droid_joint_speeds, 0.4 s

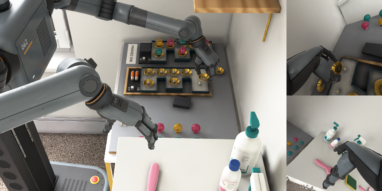R joints 72 111 -58 131 -92 61 -135, 450 -241 1162, -1 -1 -100, 100 1 -1, 96, tips 17 -13 122, 29 106 123, 6 107 125, -18 107 121. L joints 28 47 -27 75 68 -52 -24, 650 332 857, 0 0 -100, -83 55 0, 27, tips 17 -16 123, 26 -74 125, 6 -44 73, -13 -40 65. Torso joints 727. Camera 586 -766 1850, -13 68 -72, 99 15 -3

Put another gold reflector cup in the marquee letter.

[0.00, 0.00, 0.00, 0.00, 0.00, 0.00, 0.00, 0.00, 0.000, 0.000, 0.000, 0.000, 0.000, 0.000, 0.000, 0.000, 0.000, 0.000, 0.000, 0.000, -0.11, 0.01, -0.01, 0.13, -0.07, 0.04, 0.06, 0.75, 0.000, 0.000, 0.000, 0.000, 0.000, 0.000, 0.000, 0.000, 0.000, 0.000, 0.000, 0.000, 0.000]
